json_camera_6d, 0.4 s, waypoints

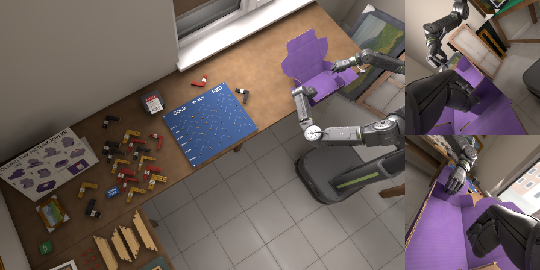R 820 -388 1796, -24 34 91, -97 -3 -24, 0, tips 18 37 68, 15 41 105, 5 37 63, -8 34 56, -19 33 50. L 674 -233 1797, 17 25 95, -87 49 2, 0, tips 15 -35 103, 18 -43 106, 3 -43 104, -10 -41 103, -23 -40 92. Base. Camera 2444, -1 -32 -95
{"right": {"position": [0.820, -0.388, 1.796], "rotation": [0.058, 0.939, -0.338, -0.970, -0.028, -0.244], "gripper": 0.000, "thumb": [0.018, 0.037, 0.068], "index": [0.015, 0.041, 0.105], "middle": [0.005, 0.037, 0.063], "ring": [-0.008, 0.034, 0.056], "little": [-0.019, 0.033, 0.050]}, "left": {"position": [0.674, -0.233, 1.797], "rotation": [0.458, 0.838, -0.298, -0.874, 0.486, 0.024], "gripper": 0.000, "thumb": [0.015, -0.035, 0.103], "index": [0.018, -0.043, 0.106], "middle": [0.003, -0.043, 0.104], "ring": [-0.010, -0.041, 0.103], "little": [-0.023, -0.040, 0.092]}, "base": [0.000, 0.000, 0.000]}

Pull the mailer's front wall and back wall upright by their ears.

{"right": {"position": [0.857, -0.439, 1.796], "rotation": [0.212, 0.907, -0.364, -0.924, 0.064, -0.378], "gripper": 0.000, "thumb": [0.018, 0.037, 0.068], "index": [0.014, 0.040, 0.105], "middle": [0.005, 0.036, 0.063], "ring": [-0.008, 0.034, 0.056], "little": [-0.019, 0.033, 0.050]}, "left": {"position": [0.675, -0.231, 1.805], "rotation": [0.463, 0.835, -0.297, -0.871, 0.490, 0.019], "gripper": 0.000, "thumb": [0.019, -0.073, 0.077], "index": [0.015, -0.017, 0.091], "middle": [0.005, -0.033, 0.098], "ring": [-0.009, -0.033, 0.099], "little": [-0.023, -0.041, 0.092]}, "base": [0.000, 0.000, 0.000]}
